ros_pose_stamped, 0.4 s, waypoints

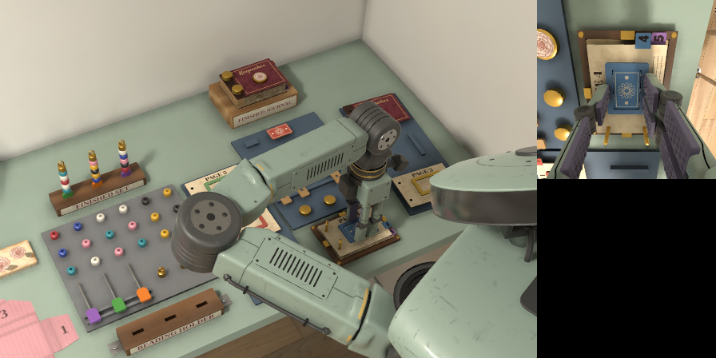R 512 -245 37, 0 0 -100, -93 37 0, 37. Base. Camera -27 692 1328, 42 -52 -74, -76 -64 2
pose: {position: {x: 0.5124, y: -0.2452, z: 0.0373}, orientation: {x: -0.563, y: 0.826, z: 0.000, w: 0.002}}
gripper: {position: 0.0365}
base: {forward: 0.0000, left: 0.0000, turn_left: 0.000}

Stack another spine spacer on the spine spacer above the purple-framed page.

pose: {position: {x: 0.5152, y: -0.2454, z: 0.0552}, orientation: {x: -0.563, y: 0.826, z: 0.000, w: 0.002}}
gripper: {position: 0.0765}
base: {forward: -0.0001, left: 0.0002, turn_left: 0.000}
